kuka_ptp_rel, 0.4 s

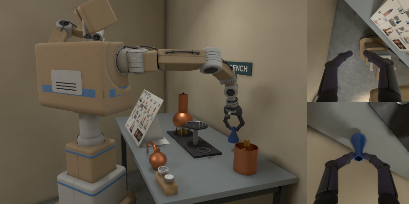R joints 98 64 -125 67 -44 8 16, 463 -594 126, 34 -5 -94, 14 99 0, 18, tips 0 -15 146, 0 19 146. L joints 137 29 -126 97 -74 37 -119, 406 278 352, 0 0 -100, 0 -100 0, 26, tips 0 22 146, 0 -21 147. Torso joints 498. Base. Camera -797 -835 525, 84 50 -21, 51 -86 -1

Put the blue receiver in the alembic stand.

R: PTP_REL {A1 2.07, A2 4.02, A3 4.40, A4 7.61, A5 -4.95, A6 -3.36, A7 -5.28}
R: GRIP(2.9)
L: PTP_REL {A1 -0.03, A2 -0.10, A3 -0.05, A4 -0.20, A5 -0.01, A6 0.07, A7 -0.12}
L: GRIP(26.2)
